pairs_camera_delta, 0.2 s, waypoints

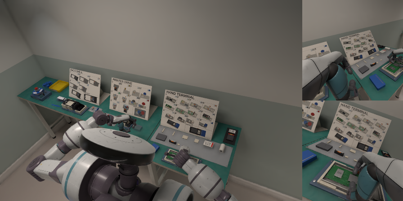R 203 401 1412, -6 67 74, 50 -62 60, 15, tips 24 32 133, 27 80 136, 9 55 79. L -139 210 1467, 48 76 43, -65 64 -41, 10, tips 24 -37 133, 26 -80 135, 9 -54 93. Base. Camera 1259, -13 -75 -64

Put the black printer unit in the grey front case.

R: position x=+0 y=-3 z=-2 grip=+1 thumb thumb_x=-1 thumb_y=+1 thumb_z=+0 index index_x=-1 index_y=+2 index_z=+0 middle middle_x=+0 middle_y=-1 middle_z=+8 | L: position x=+3 y=+0 z=+0 grip=-1 thumb thumb_x=+0 thumb_y=+0 thumb_z=-1 index index_x=+0 index_y=+0 index_z=+0 middle middle_x=+0 middle_y=+0 middle_z=+0 | base forward=+0 left=+0 turn_left=+0.0
